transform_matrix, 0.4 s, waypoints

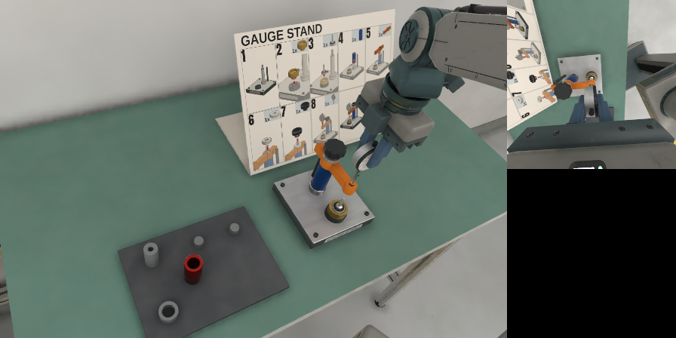R 322 -286 1076, 1 0 -100, -90 44 -1, 20. Base. Camera 280 222 1537, 28 -58 -77, -80 -58 15
matrix: -0.444 -0.896 0.007 0.322 -0.896 0.444 -0.004 -0.286 0.001 -0.008 -1.000 1.076; gripper: 0.020
base: 0.000 0.000 0.000

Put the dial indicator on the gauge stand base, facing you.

matrix: -0.445 -0.896 0.010 0.323 -0.896 0.445 -0.002 -0.285 -0.003 -0.010 -1.000 1.066; gripper: 0.000
